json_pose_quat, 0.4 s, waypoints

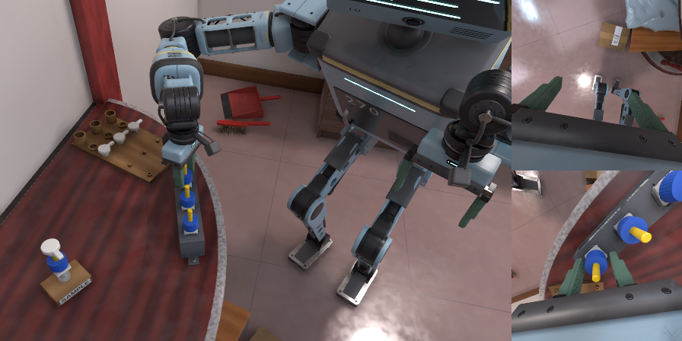R 496 -293 93, 0 0 -100, 95 31 0, 43. L 380 206 297, 0 0 -100, 0 -100 0, 110. Base. Camera 961 229 805, -59 -40 -70, -63 77 9
{"right": {"position": [0.496, -0.293, 0.093], "rotation": [0.002, 0.586, 0.810, 0.002], "gripper": 0.043}, "left": {"position": [0.380, 0.206, 0.297], "rotation": [0.000, 1.000, 0.000, 0.000], "gripper": 0.110}, "base": [0.000, 0.000, 0.000]}

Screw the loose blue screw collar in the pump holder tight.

{"right": {"position": [0.495, -0.294, 0.093], "rotation": [0.003, 0.179, 0.984, 0.000]}}
